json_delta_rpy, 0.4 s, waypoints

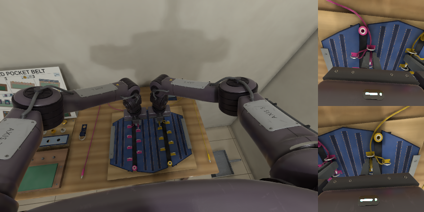R 519 -55 875, 0 0 -100, 1 -100 0, 8. L 517 65 876, 0 0 -100, 1 -100 0, 8. Base. Camera 128 -9 1591, 56 -7 -82, -12 -99 0

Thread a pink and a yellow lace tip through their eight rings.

{"right": {"position": {"x": -26.1, "y": -0.7, "z": -1.6}, "grip": 0.00}, "left": {"position": {"x": -25.6, "y": 0.9, "z": -2.3}, "rotation": {"roll": 0.0, "pitch": 0.1, "yaw": 0.0}, "grip": 0.00}, "base": {"forward": 0.2, "left": -0.1, "turn_left": 0.0}}
